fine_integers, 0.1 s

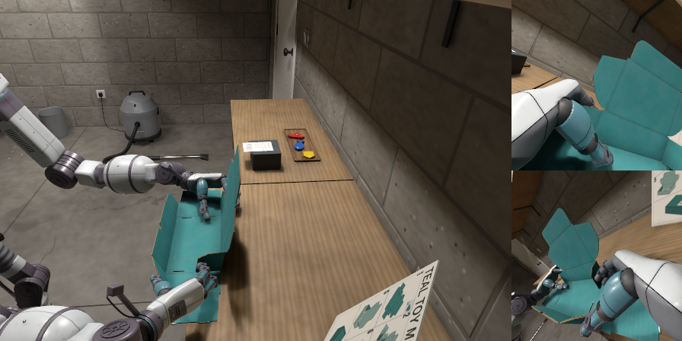R 717 -305 906, -14 92 -38, 99 15 1, 89, tips 21 -6 154, 30 105 155, 6 103 154. L 826 -28 897, 36 -85 -38, -92 -26 -30, 57, tips 22 5 153, 29 -64 153, 6 -80 154. Base. Camera 835 -928 1568, 8 85 -51, 100 -9 1
71673,-30493,90614,-13450,-15871,-9211,8926,2105,-570,15412,2958,10464,15468,580,10327,15412,82563,-2848,89711,16730,-15561,14055,5734,2174,536,15302,2931,-6431,15311,597,-8045,15422,0,0,0

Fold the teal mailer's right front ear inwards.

72194,-30086,90416,-13907,-15496,-9304,8424,2105,-170,15512,2958,10264,15468,578,10198,15465,82636,-2890,88125,16692,-16195,14194,6224,-1113,1133,14406,2931,-6305,15265,599,-8019,15442,-11,3,1
